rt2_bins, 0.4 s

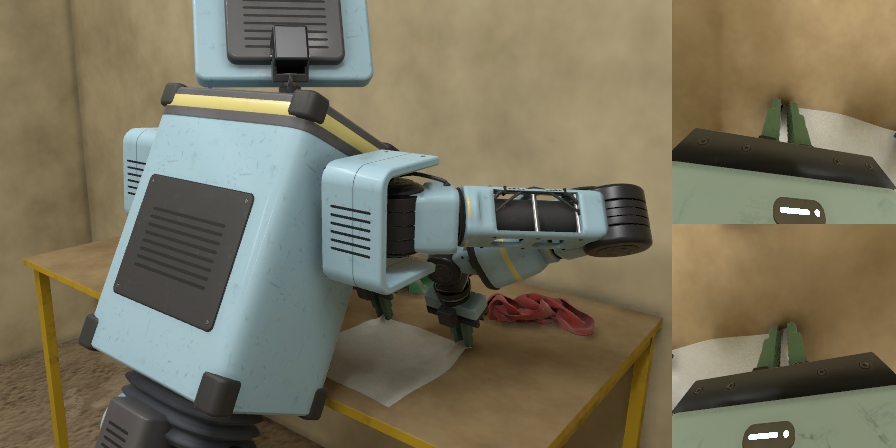R 395 -205 817, 43 1 -90, -1 -100 -1, 11. L 401 -5 817, 42 -2 -91, -2 -100 1, 11. Base. Camera -677 -756 1366, 74 62 -26, 64 -77 1

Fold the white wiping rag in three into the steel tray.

0 128 128 128 128 128 128 236 128 127 128 128 128 127 237 128 128 128
